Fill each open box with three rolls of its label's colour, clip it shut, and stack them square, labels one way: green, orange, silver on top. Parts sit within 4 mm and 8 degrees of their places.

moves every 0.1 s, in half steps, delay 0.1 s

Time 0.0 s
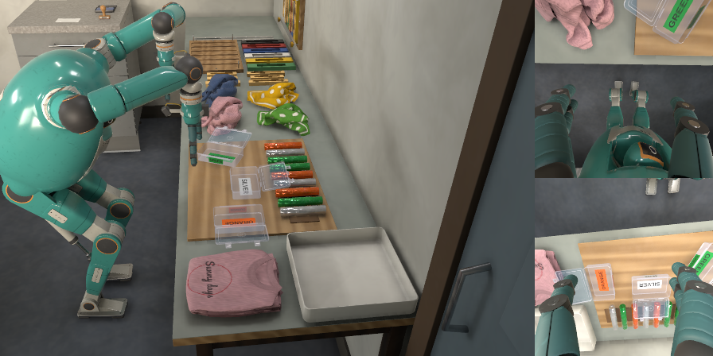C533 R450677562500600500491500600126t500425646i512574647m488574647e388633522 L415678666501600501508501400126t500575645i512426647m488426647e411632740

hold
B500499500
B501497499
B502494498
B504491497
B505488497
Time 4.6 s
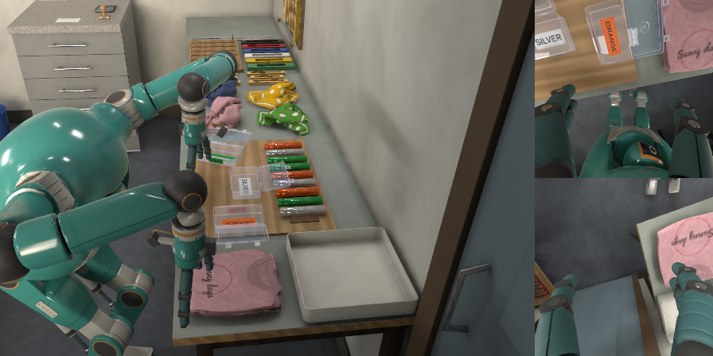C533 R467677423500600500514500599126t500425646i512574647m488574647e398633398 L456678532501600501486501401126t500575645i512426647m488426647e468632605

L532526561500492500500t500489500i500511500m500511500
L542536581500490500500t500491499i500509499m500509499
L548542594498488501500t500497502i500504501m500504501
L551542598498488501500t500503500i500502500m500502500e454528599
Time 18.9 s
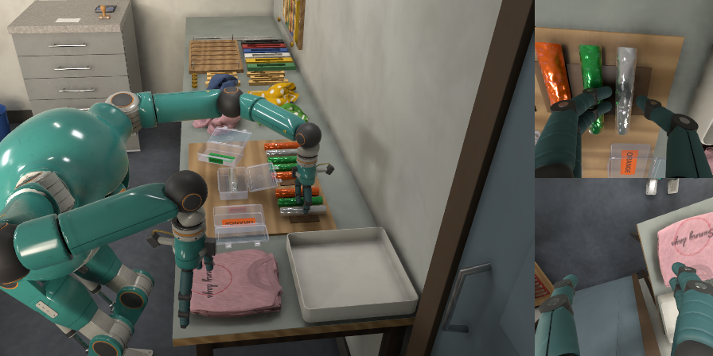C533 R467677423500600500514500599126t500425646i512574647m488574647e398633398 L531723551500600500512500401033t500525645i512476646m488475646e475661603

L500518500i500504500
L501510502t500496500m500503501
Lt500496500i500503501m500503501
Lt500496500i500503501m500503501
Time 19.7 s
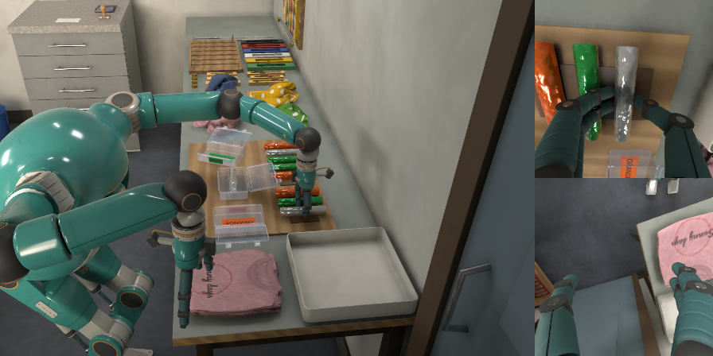C533 R467677423500600500514500599126t500425646i512574647m488574647e398633398 L531726551500600500512500401024t500521645i512480646m488480646e475662602

L499486502m500505499
L499464502t500492497m500506498
L499432502i500506498
L492416507500494500500
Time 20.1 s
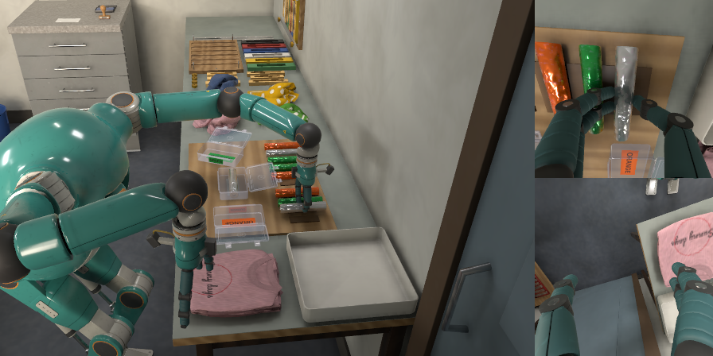C533 R467677423500600500514500599126t500425646i512574647m488574647e398633398 L531721551500600500512500401022t500520645i512481646m488481646e475661603

L464430525500468500500
L435458550500442500500
L417484566500426500500
L410498570502418499500
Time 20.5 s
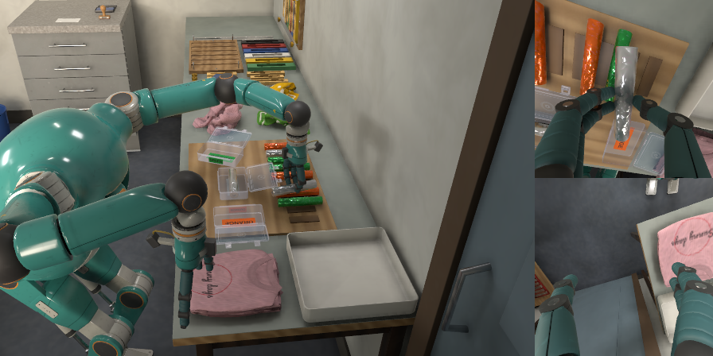C533 R467677423500600500514500599126t500425646i512574647m488574647e398633398 L522708559502600500540500408022t500520645i512481646m488481646e472653613

L408504571502414499500
L406504571502414501500
L406504571502414501500e438478579
L408504571503414503500
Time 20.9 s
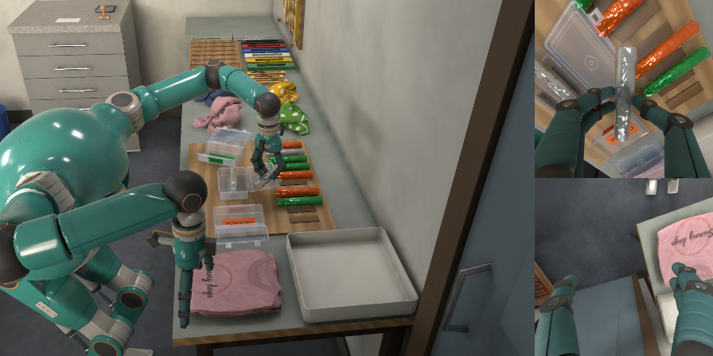C533 R467677423500600500514500599126t500425646i512574647m488574647e398633398 L502708574503600503586499449022t500520645i512481646m488481646e461651634

L413508567503418503500
L422516560505426503500
L448526542503450503500
L475532520501476502500
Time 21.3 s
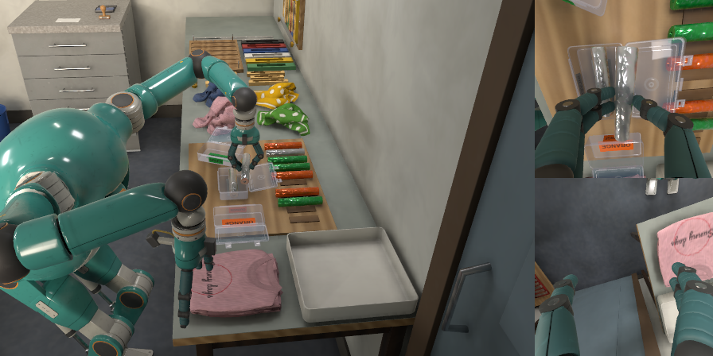C533 R467677423500600500514500599126t500425646i512574647m488574647e398633398 L485710588501600507600499503022t500520645i512481646m488481646e447647648

L493524506
hold
L500500500501500502500
hold
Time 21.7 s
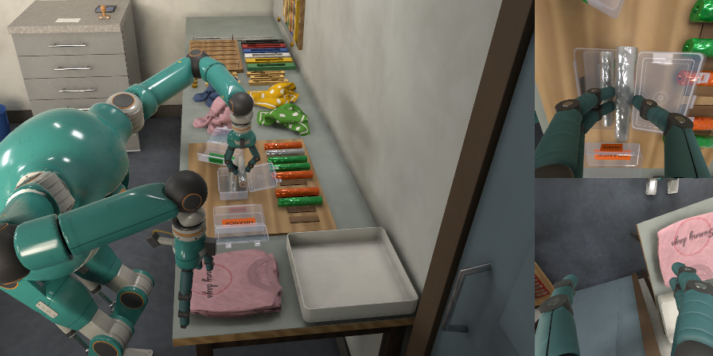C533 R467677423500600500514500599126t500425646i512574647m488574647e398633398 L483714590500600507600500509022t500520645i512481646m488481646e444648650

hold
hold
L501510496500498500500
L500522494
L500522494500498500500
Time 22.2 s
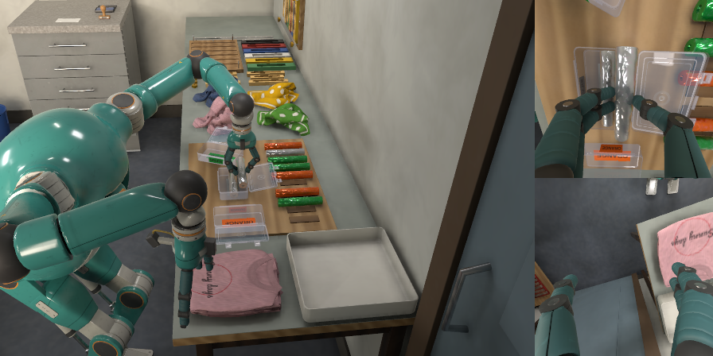C533 R467677423500600500514500599126t500425646i512574647m488574647e398633398 L483715589499600507599500510022t500520645i512481646m488481646e445648650

L500514494
L501508496496498499500
L500506500493500498500t500494499i500505499m500504499
L499504502t500498500i500502500m500501500
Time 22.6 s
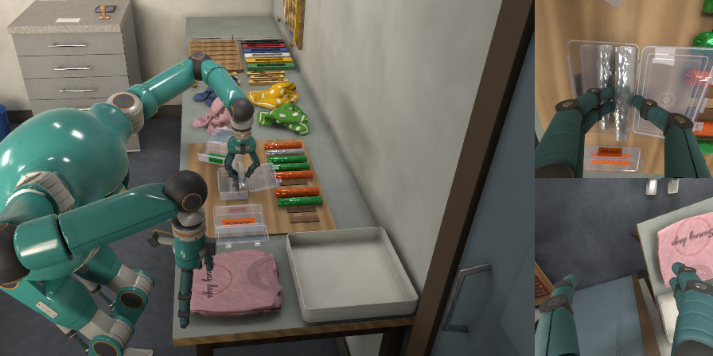C533 R467677423500600500514500599126t500425646i512574647m488574647e398633398 L483718588499600505599500511022t500520645i512481646m488481646e446650649

L499504502t500501500i500499500m500499500
Lt500502500i500498500m500498500
Lt500503500i500496500m500497500
L501500502m500497500
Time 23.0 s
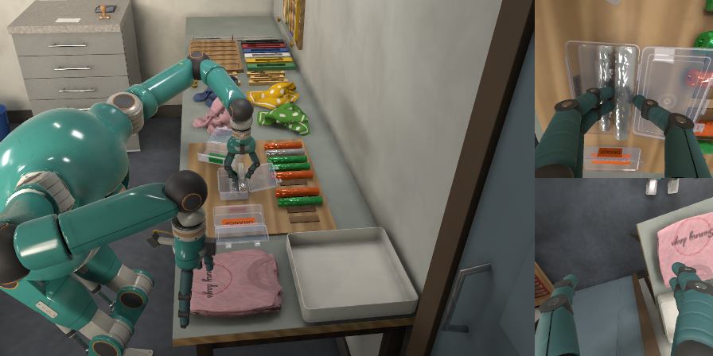C533 R467677423500600500514500599126t500425646i512574647m488574647e398633398 L483719588500600504599500511025t500522645i512479646m488479646e444650650

Lt500503500i500497500m500497500
Li500498500
Lt500502500
L500484500498500501500m500499500
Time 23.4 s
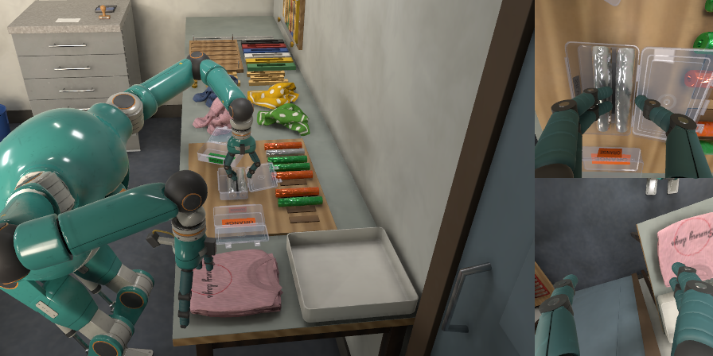C533 R467677423500600500514500599126t500425646i512574647m488574647e398633398 L483719589500600504599500511032t500525646i512476646m488476646e444650651

L503466503496504499500t500501500
L520460527493524498500
L542466559496550499500
L559480581498570499500
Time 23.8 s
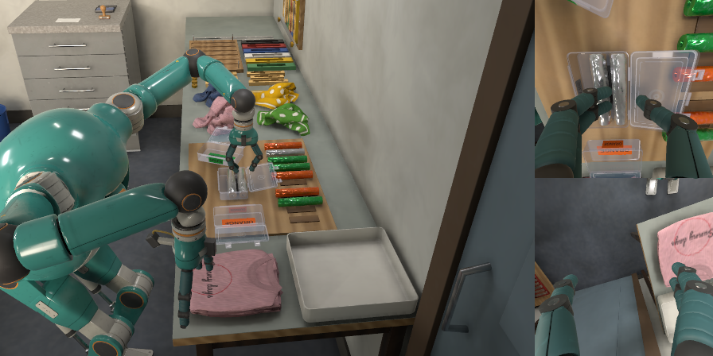C533 R467677423500600500514500599126t500425646i512574647m488574647e398633398 L486713593500600501600500498033t500526646i512476646m488476646e441648652

L566494589499580498500
L569500592499584498500e493498504
L571502592501586498500e500498500
L571500592501586496500
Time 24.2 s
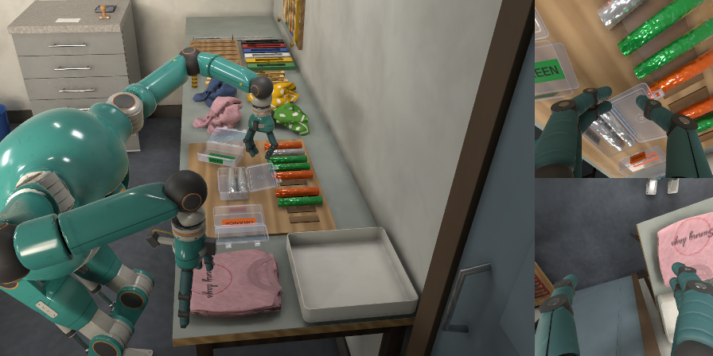C533 R467677423500600500514500599126t500425646i512574647m488574647e398633398 L500711612499600499583500444033t500526646i512476646m488476646e438648654

L569502592501586496500
L566504591501582496500
L564504583503578495500
L548512563503560497500
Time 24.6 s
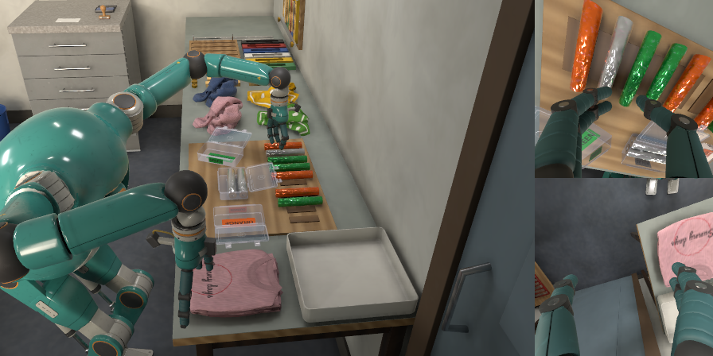C533 R467677423500600500514500599126t500425646i512574647m488574647e398633398 L515712631500600499535499406033t500526646i512476646m488476646e441650653

L530522537503536497500
L513518517501518498500
hold
hold
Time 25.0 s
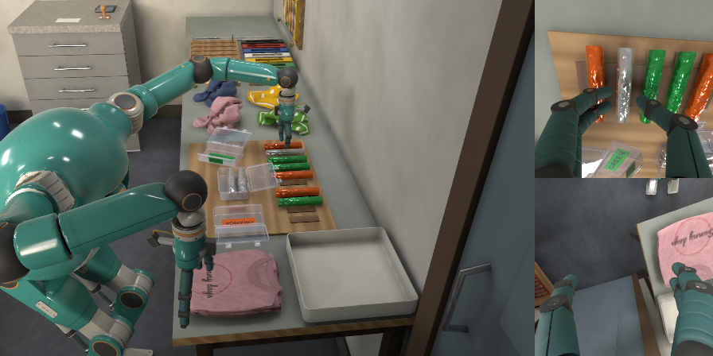C533 R467677423500600500514500599126t500425646i512574647m488574647e398633398 L520715639500600499512499401033t500526646i512476646m488476646e445653650

hold
hold
L500514500
L500528500
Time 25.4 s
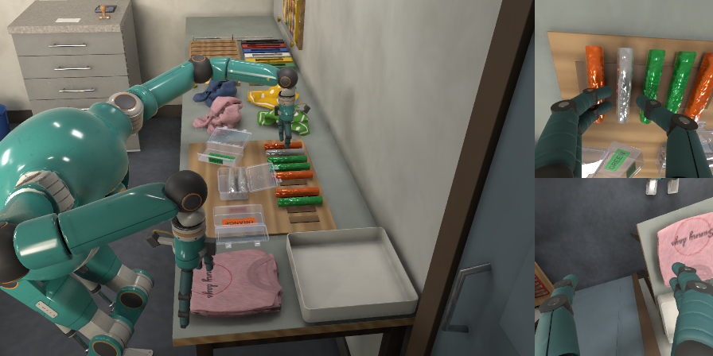C533 R467677423500600500514500599126t500425646i512574647m488574647e398633398 L520715638500600499512499401033t500526646i512476646m488476646e445653650

L499536498
L499536498
L502534499
L500528500t500496500i500504500m500503500
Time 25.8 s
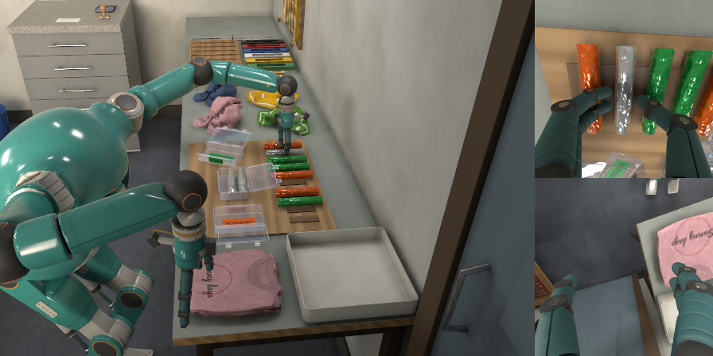C533 R467677423500600500514500599126t500425646i512574647m488574647e398633398 L520723638500600499512499401033t500526646i512476646m488476646e446655651

L500516500t500495500i500505500m500504500
L501508502t500495500m500504500
Lt500495500i500505500m500504500
L499504502t500499500i500505500m500499501
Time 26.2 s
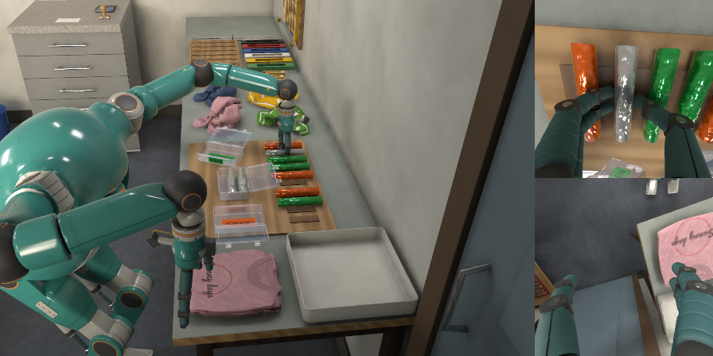C533 R467677423500600500514500599126t500425646i512574647m488574647e398633398 L520726638500600500512500401025t500522646i512480646m488480646e446656650

Lt500497499i500501500m500501500
Lt500493497i500503498m500503499
L499500502t500490496i500505497m500505498
L499482502t500491497i500506498
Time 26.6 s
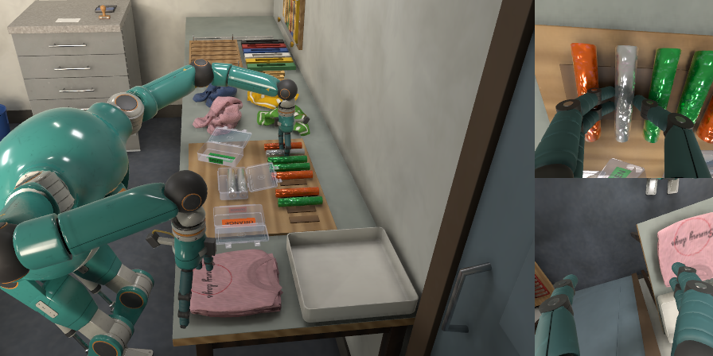C533 R467677423500600500514500599126t500425646i512574647m488574647e398633398 L520726638500600500511500401023t500520645i512480646m488481646e446656650

L498456501i500507498m500505498
L494426495500496500500
L485412486500488500500m500506499
L456436457500464500500
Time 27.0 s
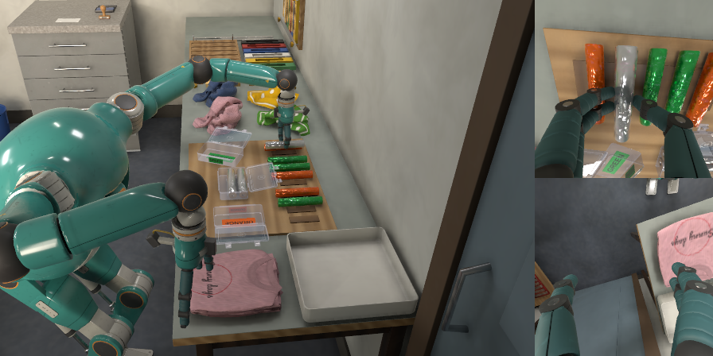C533 R467677423500600500514500599126t500425646i512574647m488574647e398633398 L519714638500600500514500401022t500520645i512481646m488481646e445653651

L427470428500438500500
L410492414500424500500
L407500410500422500500
L409504410501422502500
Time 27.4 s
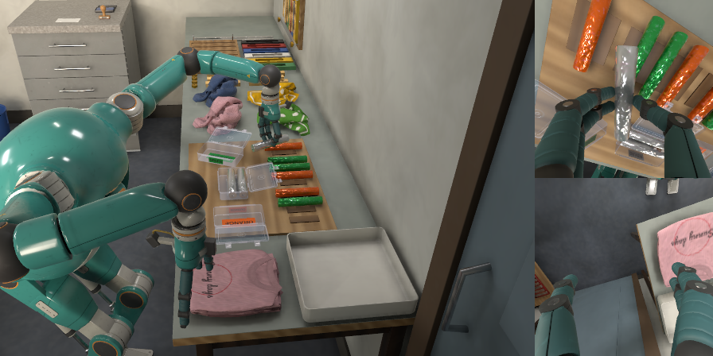C533 R467677423500600500514500599126t500425646i512574647m488574647e398633398 L504708623503600502556500417022t500520645i512481646m488481646e436648656

L409504410501420502500
L409504410501420502500e494486500
L410504412501422502500
L412506413503422503500
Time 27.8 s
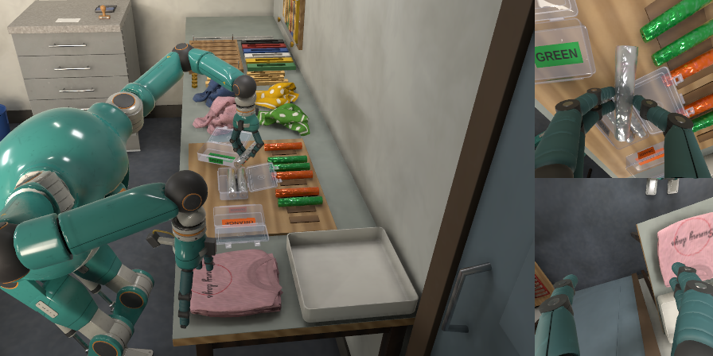C533 R467677423500600500514500599126t500425646i512574647m488574647e398633398 L485708604503600505592499461022t500520645i512481646m488481646e432645657

L413510415503424503500
L435520436501444502500
L465534466501468502500
L488530487501486502500
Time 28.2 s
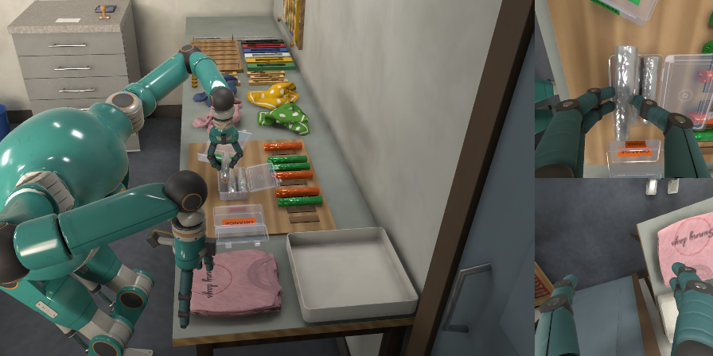C533 R467677423500600500514500599126t500425646i512574647m488574647e398633398 L469711589501600507600499507022t500520645i512481646m488481646e438645654

L496514495
hold
hold
hold
hold
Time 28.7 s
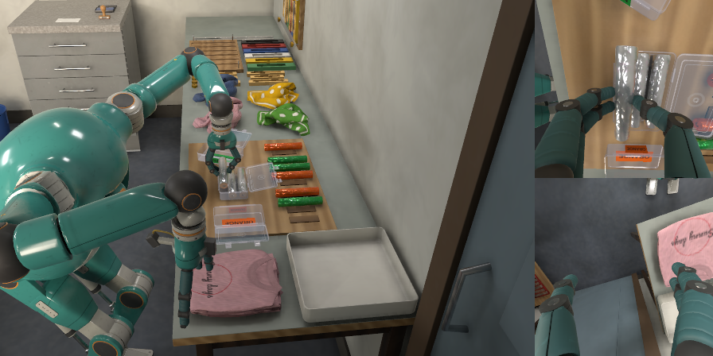C533 R467677423500600500514500599126t500425646i512574647m488574647e398633398 L468714588500600507599500510022t500520645i512481646m488481646e440647653

hold
L501510498
L503520495m500507498
L502522493
L502514493498500501500
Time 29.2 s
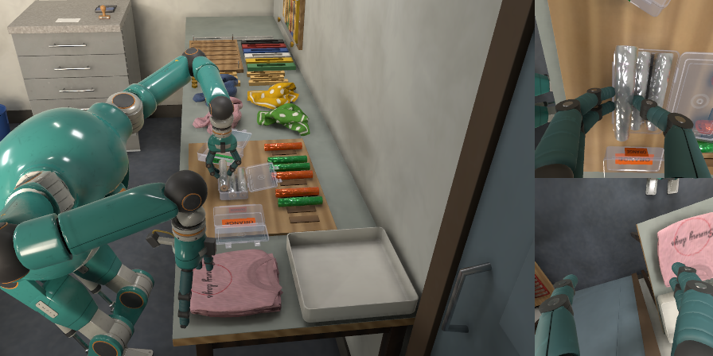C533 R467677423500600500514500599126t500425646i512574647m488574647e398633398 L469717587500600507599500510022t500520645i512481646m488481646e441648653

L501508496496500499500
L500506500493500498500
L501506504491500498500
L506504505491500498500
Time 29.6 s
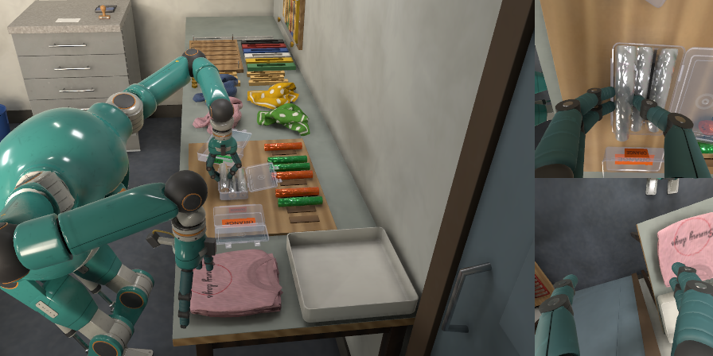C533 R467677423500600500514500599126t500425646i512574647m488574647e398633398 L469719586500600503599499510022t500520645i512481646m488481646e440648653

L509502504494500500500
L514502504
L516502504
L513502502
